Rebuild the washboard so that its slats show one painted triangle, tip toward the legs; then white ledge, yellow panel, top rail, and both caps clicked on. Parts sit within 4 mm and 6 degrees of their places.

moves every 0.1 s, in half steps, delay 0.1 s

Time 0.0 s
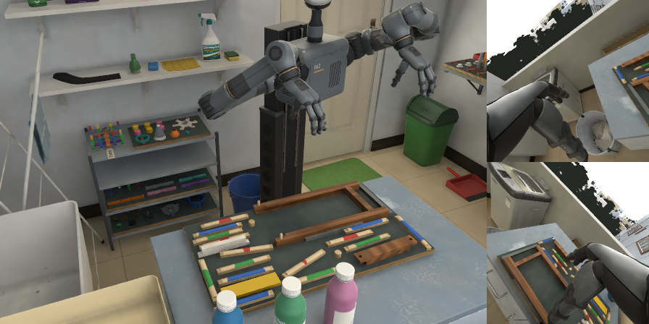C531 R551638543501600500566500425096t517487622i529606624m506607625r482607621e475647597 L641630587499600500435499576096t517513622i529394623m506393625r482393621e681601674

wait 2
Lr501511502
Lr504542495
Lr505563468
Lr503550450
Lr501522458
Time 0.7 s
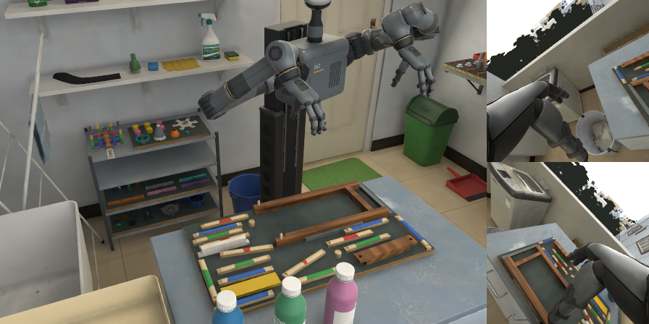C531 R551638543501600500566500425096t517487622i529606624m506607625r482607621e475647597 L641630587499600500435499576096t517513622i529394623m506393625r487450602e681601674

hold
Lr500501493
Lr500500495
Lr500499496
Rr501490501
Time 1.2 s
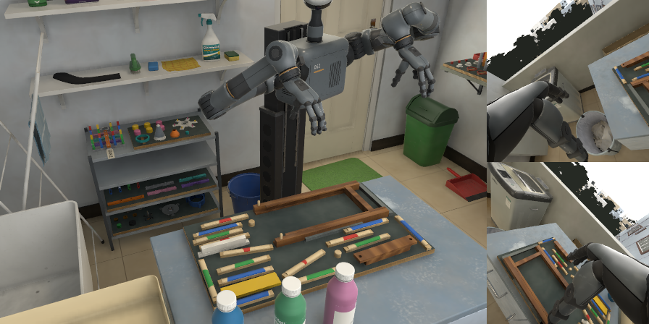C531 R551638543501600500566500425096t517487622i529606624m506607625r482607621e475647597 L641630587499600500435499576096t517513622i529394623m506393625r487460568e681601674

Rr504458495
Rr505437468
Rr503450449
Rr501478455
hold
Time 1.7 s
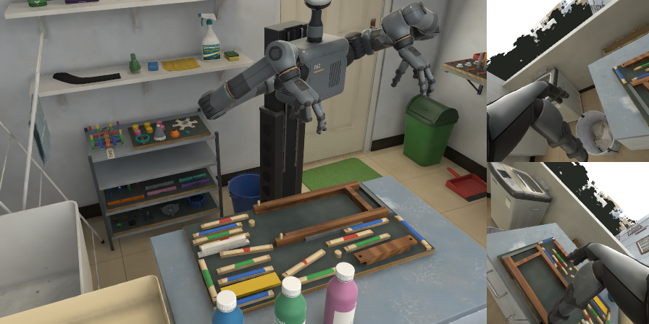C531 R551638543501600500566500425096t517487622i529606624m506607625r487543590e475647597 L641630587499600500435499576096t517513622i529394623m506393625r487460567e681601674

Rr500500492
hold
B500500498
B500500494
B500500487
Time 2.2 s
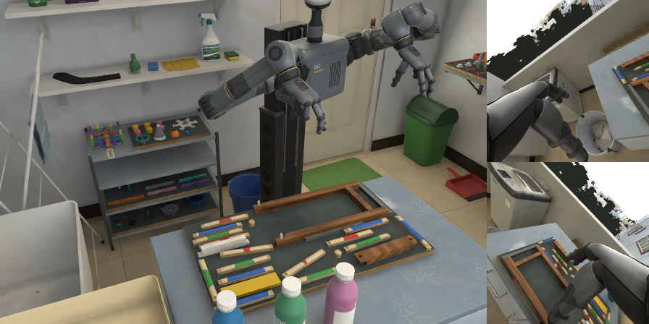C531 R551638543501600500566500425096t517487622i529606624m506607625r487540567e475647597 L641630587499600500435499576096t517513622i529394623m506393625r487460567e681601674

B500500480
R498500500 B500500474
R496500500 B500500468
L498500500 B500500462
L498500500 B500500457
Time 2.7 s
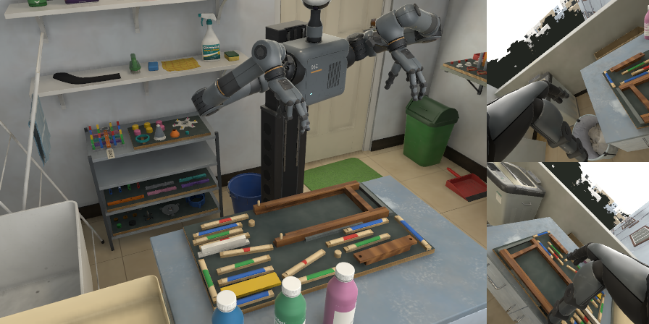C531 R537638545501600500558500419096t517487622i529606624m506607625r487540567e468647605 L632630580499600500443499582096t517513622i529394623m506393625r487460567e680601665

B500500452
B500500447
B500500442
L498498500 B500500439
R498500502 B500500434
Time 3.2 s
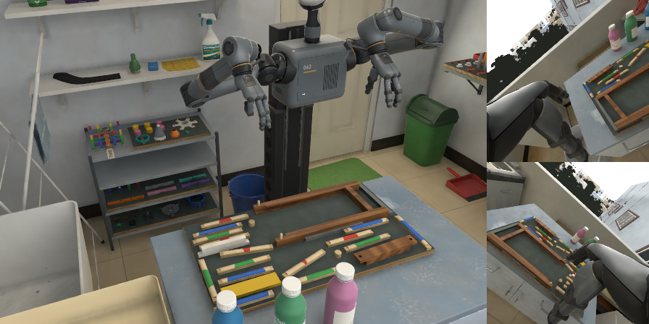C531 R510638553501600500541500409096t517487622i529606623m506607625r487540567e454647625 L609630569499600501460499592096t517513622i529394623m506393625r487460567e673601643

B500500430
B500500426
B500500423
B500500420
B500500419
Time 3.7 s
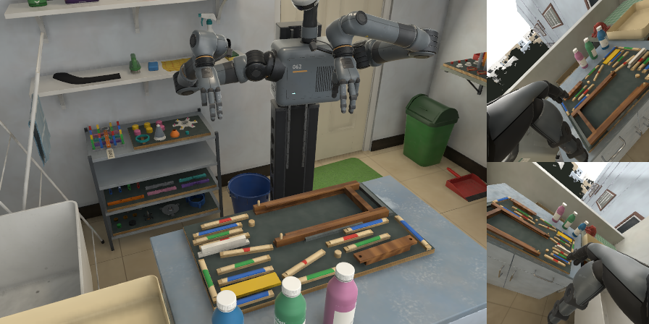C531 R478638571501600500518500402096t517487622i529606623m506607625r487540567e442647657 L579630562499600501483499599096t517513622i529394623m506393625r487460567e657601616

B500500417
B500500416
B500500415
B500500415
L500500502 B500500415
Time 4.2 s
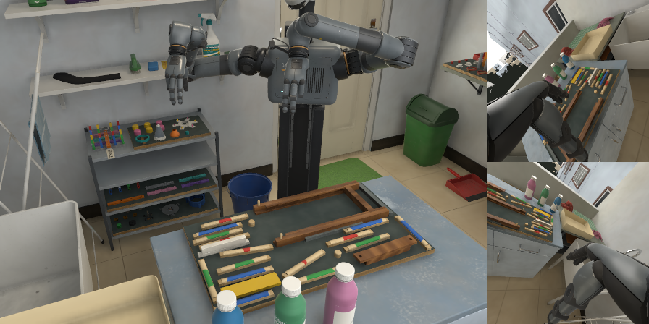C531 R447638603501600500486500401096t517487622i529606623m506607625r487540567e439647697 L539630563500600501515499599096t517513622i529394623m506393625r487460567e631601590

B500500415
R500498502 B500500417
B500500419
B500500421
B500500423
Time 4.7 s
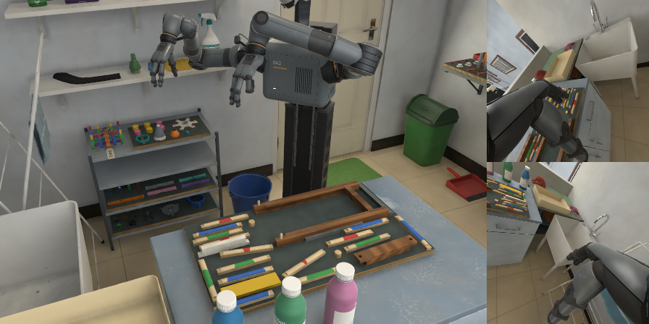C531 R425638649501600500453500412096t517487622i529606623m506607625r487540567e448647736 L499630580500600501548499588096t517513622i529394623m506393625r487460567e597601575

B500500426
B500500430
R502500498 B500500434
B500500438
B500500442
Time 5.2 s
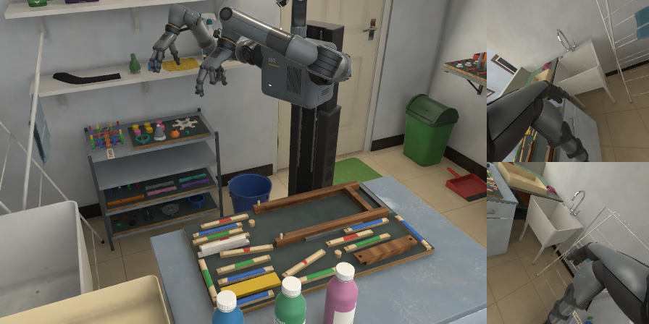C531 R420638688500600499431500427096t517487622i529606623m506607625r487540567e466647766 L472630602500600501570499572096t517513622i529394623m506393625r487460567e566601570

B500500447
B500500453
L502500498 B500500458
R500500498 B500500464
B500500469
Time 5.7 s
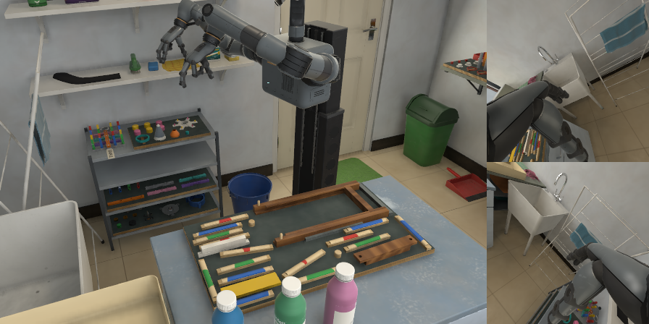C531 R423638714500600499419500441096t517487622i529606623m506607625r487540567e483647784 L458630620500600501582499558096t517513622i529394623m506393625r487460567e543601572

B500500476
B500500482
R500498496 L502500498 B500500488
B500500494
R502500498 B503500498
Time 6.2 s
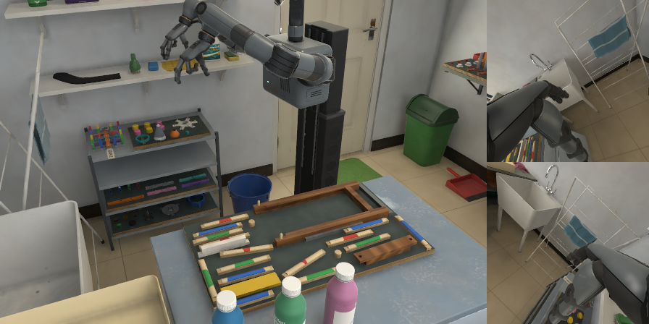C531 R425638725500600499415500448096t517487622i529606623m506607625r487540567e492647790 L454630628500600501586499551096t517513622i529394623m506393625r487460567e533601574

L500500498 B512500500
B523500501
B534500501
B544500501
B553500500
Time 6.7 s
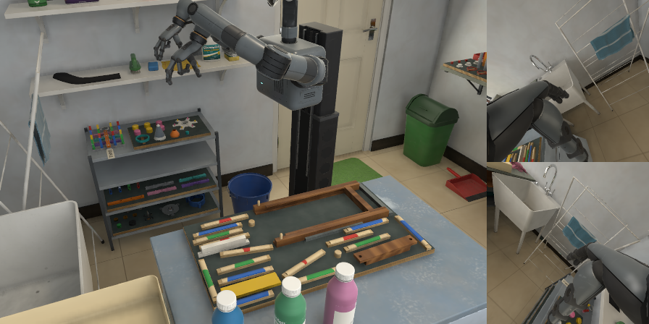C531 R416638719500600499415499448096t517487622i529606623m506607625r487540567e484647786 L444630622500600501586500551096t517513622i529394623m506393625r487460567e525601570

B559500500
B563500500
B565500500
B564500500
B562500500
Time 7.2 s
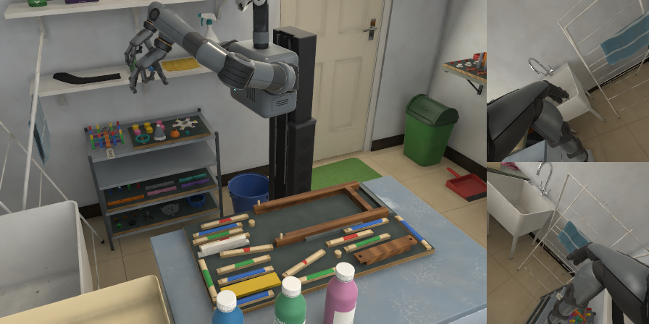C531 R387638701500600499415500448096t517487622i529606623m506607625r487540567e456647769 L415630605500600501586499551096t517513622i529394623m506393625r487460567e497601553

B558500500
B551500500
B542500500
L506496504 B532500500
B521500500
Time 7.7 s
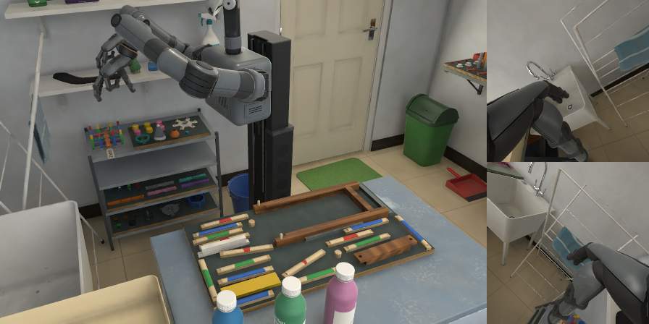C531 R363639687501600500415500448096t517487622i529606623m506607625r487540567e431647754 L392631591501600501586499551096t517513622i529394623m506393625r487460567e472601537

B510500500
B502500503
B499500509
B499500519
B500500528
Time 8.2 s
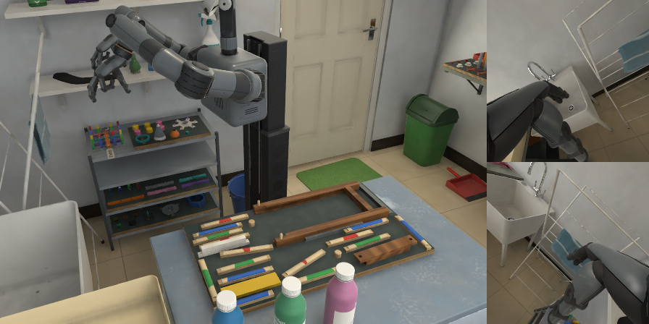C531 R359638684500600499415500447096t517487622i529606623m506607625r487540567e425647750 L388630587500600501585499552096t517513622i529394623m506393625r487460567e468601534

R496500494 L498502494 B500500536
R498500494 L500502494 B500500542
B500500548
R504498500 B500500554
B500500561
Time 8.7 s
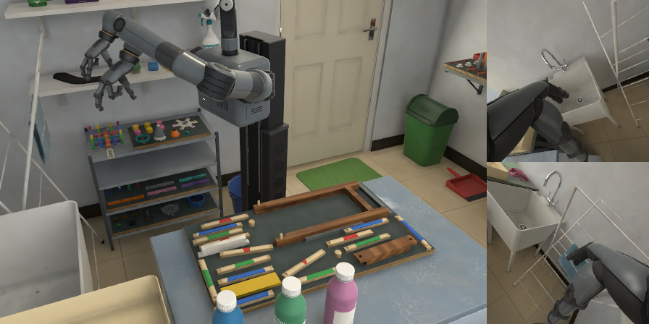C531 R355638663500600499424500436096t517487622i529606623m506607625r487540567e411647739 L398630572500600501577499564096t517513622i529394623m506393625r487460567e484601531

R500500498 L502500498 B500500567
R500500496 B500500571
B500500574
B500500578
B500500581
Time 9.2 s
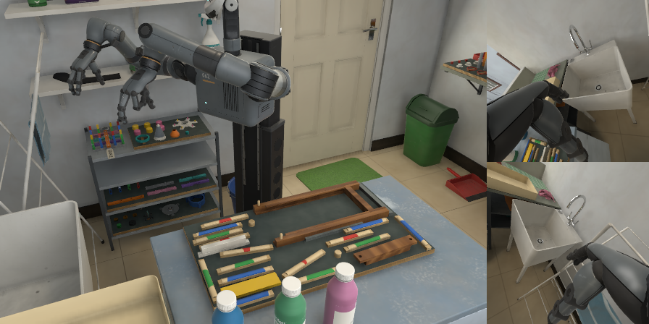C531 R356638622501600500445500417096t517487622i529606623m506607625r487540567e391647713 L423630546500600501556499583096t517513622i529394623m506393625r487460567e514601531

B500500583
B500500583
B500500583
B500500582
B500500581
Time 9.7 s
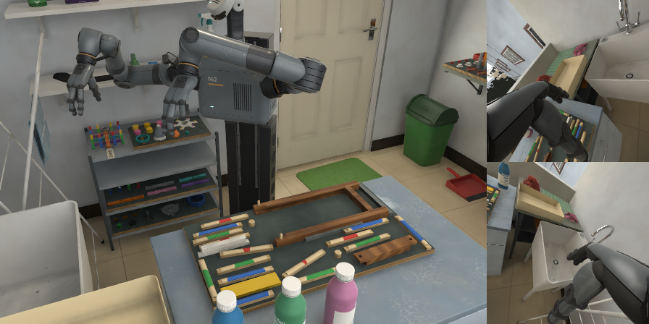C531 R371638579501600500473500404096t517487622i529606623m506607625r487540567e376647677 L458630528500600501528499596096t517513622i529394623m506393625r487460567e549601541

B500500577
B500500574
B500500571
B500500566
B500500559
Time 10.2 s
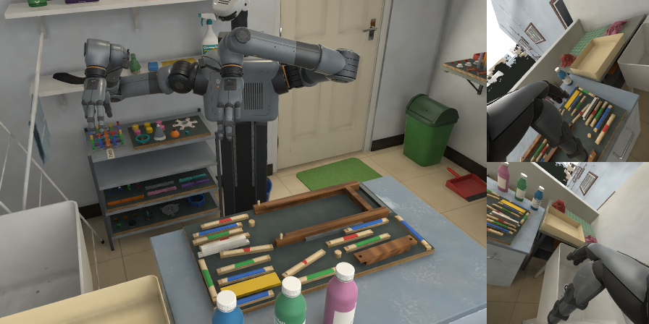C531 R395638546501600500502500400096t517487622i529606623m506607625r487540567e372647640 L493630521499600501500499600096t517513622i529394623m506393625r487460567e577601560

B500500553
R498500502 B500500547
B500500540
L498500500 B500500533
B500500525
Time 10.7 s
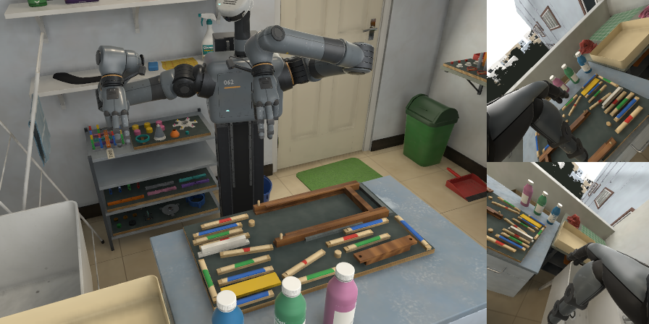C531 R416638529501600500520500402096t517487622i529606623m506607625r487540567e376647615 L516630522499600501481499598096t517513622i529394623m506393625r487460567e593601577

R498500502 B500500517
R496500502 L496498500 B500500508
hold
hold
hold
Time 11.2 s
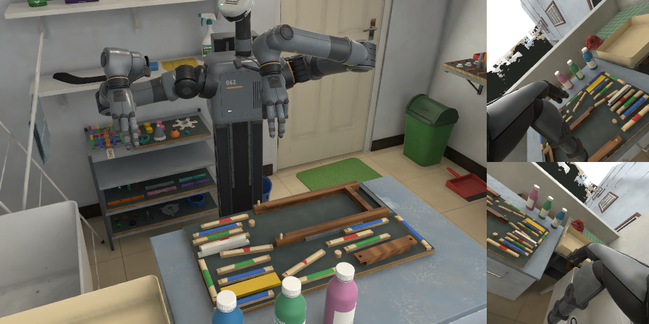C531 R421638525501600500524500403096t517487622i529606623m506607625r487540567e378647609 L521630523499600501477499597096t517513622i529394623m506393625r487460567e596601582

hold
hold
hold
L496502502502500502500
L492506507504502506500
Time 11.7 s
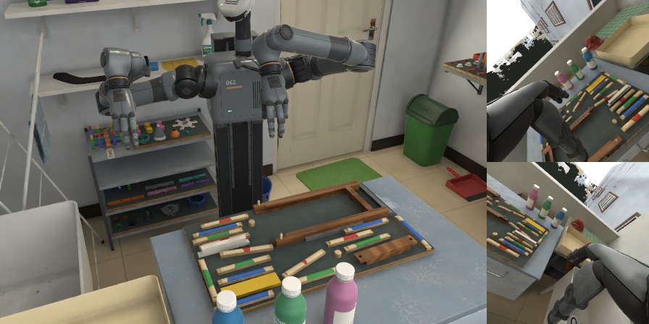C531 R420638525501600500524500403096t517487622i529606623m506607625r487540567e378647609 L521630523499600501477499597096t517513622i529394623m506393625r487460567e596601582

L487510509507502510500e504504502
L483514513511502513500e504502502
L477516518513504519500e506506502
L471518522516504523500e508508501
L466518526520502527500e508510501
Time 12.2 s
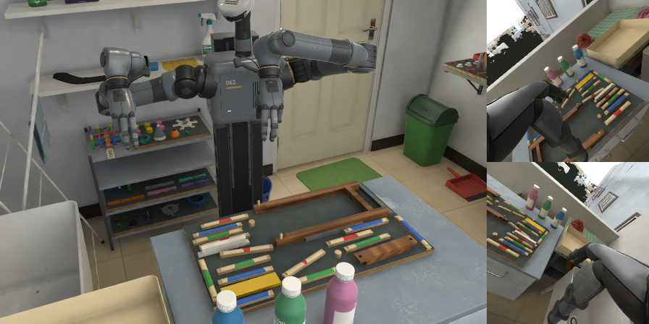C531 R420638525501600500524500403096t517487622i529606623m506607625r487540567e378647609 L515634527487599510481487597096t517513622i529394623m506393625r487460567e597602582

L460516529524500532500e508512501
L456512531527500536500e510514501
L454504535529498540500e512514503
L452496535533494544500e512516503
L450486534538490549500e512518503
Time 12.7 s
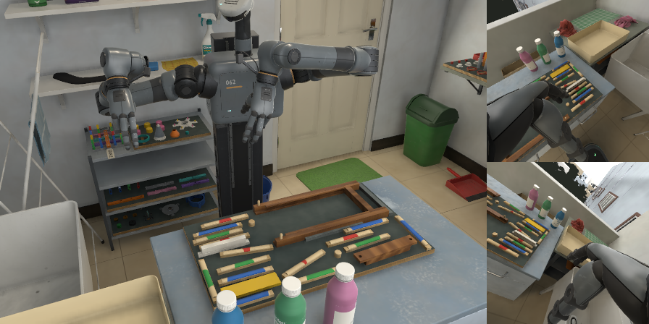C531 R420638525501600500524500403096t517487622i529606623m506607625r487540567e378647609 L503636537456584533489459590096t517513622i529394623m506393625r487460567e599605583

L452476527542488553500e514520505
L455466519546482555500e514520505
L460454505548476557500e514522505
L469446490552472558500e517522507
L480438473556468560500e517524507
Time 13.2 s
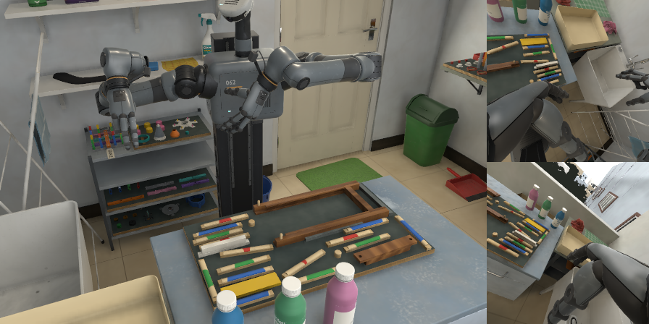C531 R420638525501600500524500403096t517487622i529606623m506607625r487540567e378647609 L490627542421540547504427568096t517513622i529394623m506393625r487460567e603610584

L493438452560462560500e517526507
L507442431566456557500e517524509
L526452408570452557500e519528511
L544468391572448557500e517526511
L560482379576444555500e517528511
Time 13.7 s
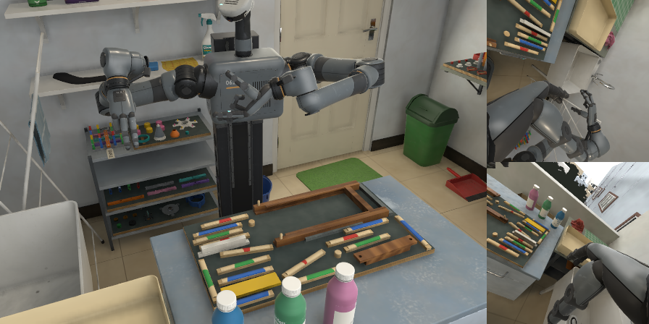C531 R420638525501600500524500403096t517487622i529606623m506607625r487540567e378647609 L490607522407464508536409520096t517513622i529394623m506393625r487460567e606616586

L570494379582444554500e515522511
L568498387584448556500e511520507
L557498404586454558500e504518502
L543498425592460560500
L526508446596466557500
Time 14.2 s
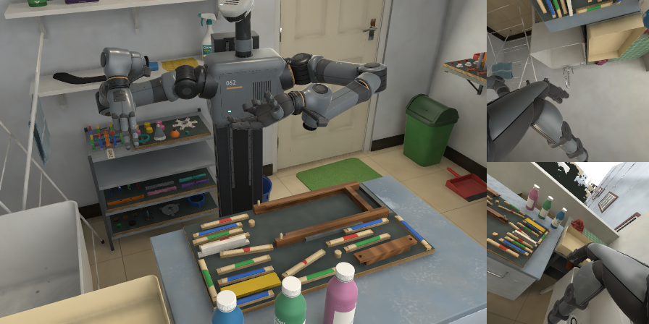C531 R420638525501600500524500403096t517487622i529606623m506607625r487540567e378647609 L509605489447450432578440483096t517513622i529394623m506393625r487460567e609621587

L515522463598472555500
L511540481598474553500e496512494
L516556493600474547500e500518498
L536570501597472537500e508526505
L561574510588472528500e513530513
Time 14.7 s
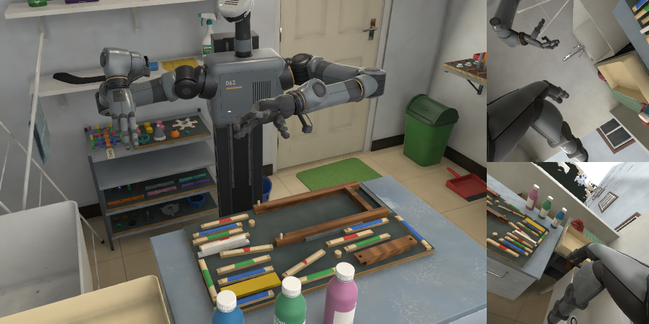C531 R420638525501600500524500403096t517487622i529606623m506607625r487540567e378647609 L515618481480516403598506481096t517513622i529394623m506393625r487460567e608625586

L585568514578470519500e519528519
L596564521571472511500e522524525
L596558531563476506500e522526527
L591554542558478504500e520528527
L584548550556482502500e518522525
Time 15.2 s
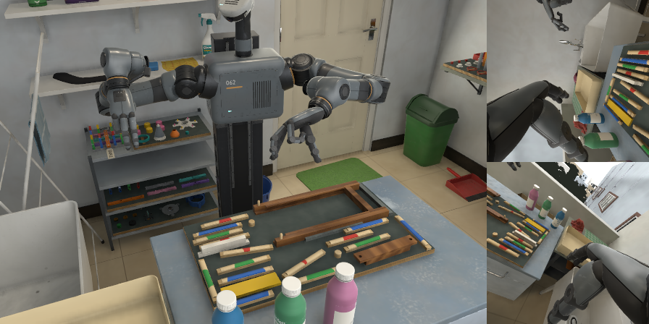C531 R420638525501600500524500403096t517487622i529606623m506607625r487540567e378647609 L539639489496573432596521517096t517513622i529394623m506393625r487460567e614633592

L574540557550488502500e516516523
L566534559546490503500e516518525
L560526560542494501500e514514523
L552520558538496499500e512514521
L544516557534498500500e509510517
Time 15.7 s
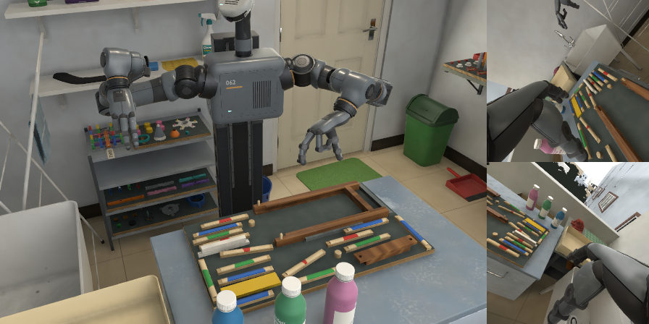C531 R420638525501600500524500403096t517487622i529606623m506607625r487540567e378647609 L556648505498594467593513533096t517513622i529394623m506393625r487460567e618639599

L540512551530498500500e507508514
L535508544526500498500e507504514
L529506538522500498500e505504510
L522504533516500499500e505504510
L516502523512500499500e502504506
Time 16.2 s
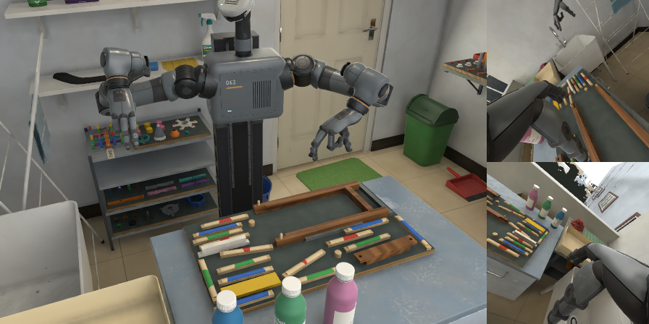C531 R420638525501600500524500403096t517487622i529606623m506607625r487540567e378647609 L567652521498600494593504536096t517513622i529394623m506393625r487460567e621641604

L511500515508502499500
L505500508
L502500502502500500500
hold
hold
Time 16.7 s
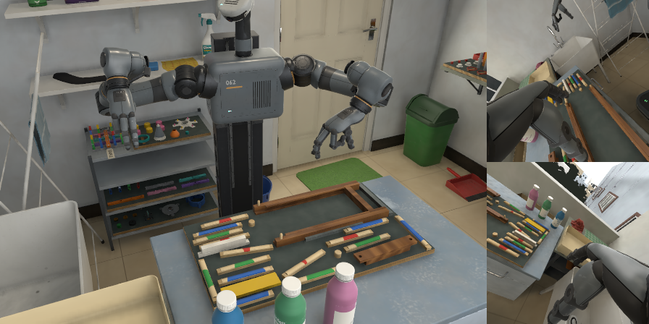C531 R420638525501600500524500403096t517487622i529606623m506607625r487540567e378647609 L569652524498600499593502535096t517513622i529394623m506393625r487460567e621642605

hold
Re502508496
Re507520483
Re509526479
R508504495t500504501i500496501m500496500e509520479 Lt500496501i500504501m500504500
R529514486500498500500t500510502i499491501m500490500e505504482 Lt500490502i499509501m500510500
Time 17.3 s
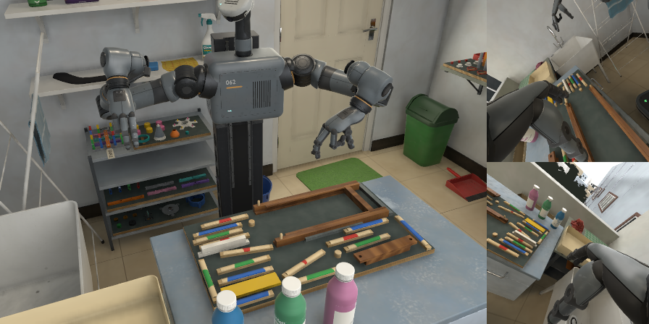C531 R420638525501600500524500403096t517487622i529606623m506607625r487540567e379651606 L569652524499600499593502536096t517513622i529394623m506393625r487460567e621641605

R550524476500494500500t500510501i499488501m500488500e499486486 L500500500t500490501i499511501m500512500
R572532467500492500500t500512501i499488500m500488500e497472480 Lt500488500i499512500m500512500
R583538460500492500500t500512500i499489500m500488500 Lt500488500i499511500m500512500
R587540458498490500500t500511500i499489500m500488500 Lt500488500i499511500m500512500
R587540458498490500500t500512500i499489500m500488500 Lt500486500i499512500m500512500
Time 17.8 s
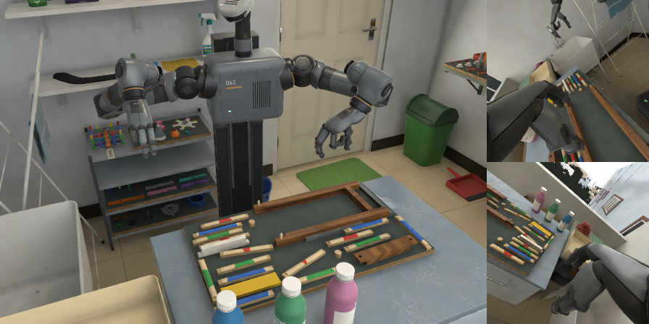C531 R435645518500600501529501404070t517503624i527589625m506590625r487540567e379645600 L569652524499600499593502536070t517497623i527411625m506410625r487460567e621642605

R587542458498492498500t500511500i499489500m500488500e509442455 Lt500487500i499511500m500512500e500498500
R587540458498492498500t500510500i499488500m500488500e515436451 Lt500489500i499512500m500512500
R579538460498492498500t500509500i499488500m500488500e520462444 Lt500491500i499512500m500512500
R573536461498492498500t500509500i499494500m500495500e527516432 Lt500491500i499506500m500505500e500500500
R581538458498492498500t500508500i500496500m500495500e540552417 Lt500498500i500504500m500505500
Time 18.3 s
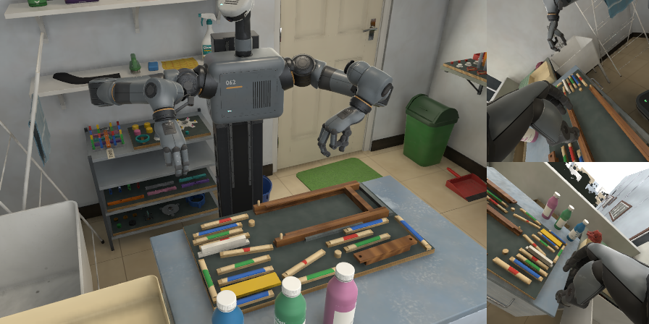C531 R458657507499600501537501407035t517519624i526570625m506571625r487540567e382630587 L569652524499600499593502536033t517479624i526429625m506429625r487460567e621641605

R587540458498490498500t500505499i500495499m500496499 Lt500497500i500502500
R591542457498490498500t500501500i500498500m500498500 Li500503499m500502499
R591542457498490498500t500504499i500498499m500498499 Lt500491498i500505498m500504498r500500498
R591542459498490500500t501511497i500495498m500495498r500501498 L502500502t500499500i500501500m500501500r500500499
R589542460498490500500t500501500i500501500m500500501r500501500 Lt500496499i500502500m500502500r500500499
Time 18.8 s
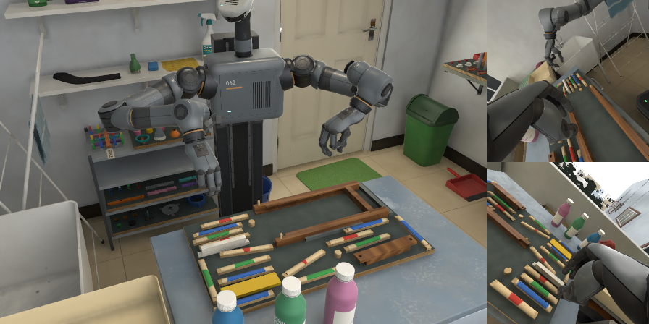C531 R482667496500600501545501410022t517527623i525565624m506566624r487540567e397644565 L569652524499600499593502536021t517472623i525436624m506435624r487460566e621642605

R589542458498492498500m500502501r500500501 Lt500503501i500498501m500498501r500500501
R587542458498492498500 L498500500
R587542458498490500500
R587540458498490500500 Lt500501500i500499500
R587540458498490498500
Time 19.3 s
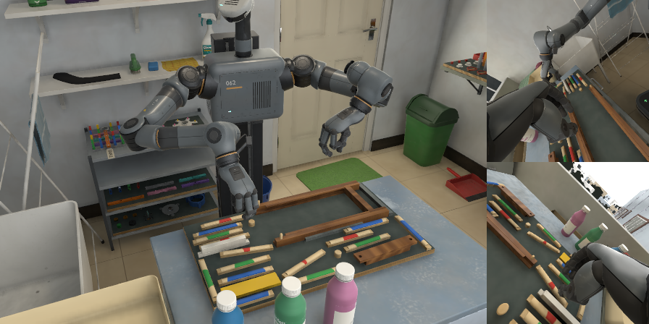C531 R503678486500600501551501414021t517528623i525566624m506566625r487540567e418653551 L569652524499600499593502536021t517472624i525435625m506434624r487460566e621642605

R587540460500492498500
R587540458498492500500
R587540458498490500500
R587542460498490498500
R584542462498492498500
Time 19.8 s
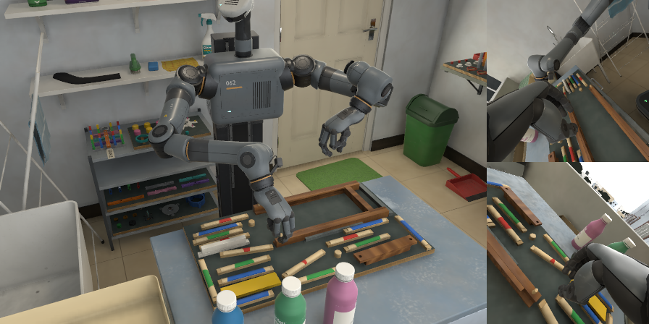C531 R529690473499600501559502420021t517528623i525566624m506566624r487540567e442654544 L568652524499600499593502536022t517473624i525434625m506434624r487460567e621642605

R562540470498494500500
R539536481
R518524493498498498500
R504508498
hold
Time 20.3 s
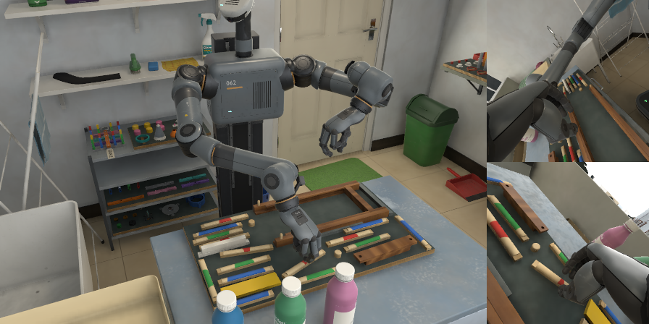C531 R544700466499600501563501423021t517528623i525566624m506566624r487540567e461654544 L569652524499600499593502536022t517473624i525434625m506434624r487460567e621642605

hold
hold
hold
hold
R500516498e504498502
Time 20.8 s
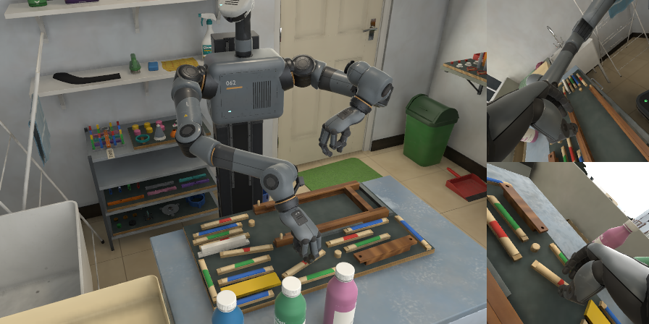C531 R544700466500600500563501423021t517528623i525566624m506566624r487540567e461654544 L569652524498600499593502536022t517473624i525434625m506434624r487460567e621642605

R500532494502500498500
R500538496
R500534500
R500518500
R500508502 L500498500
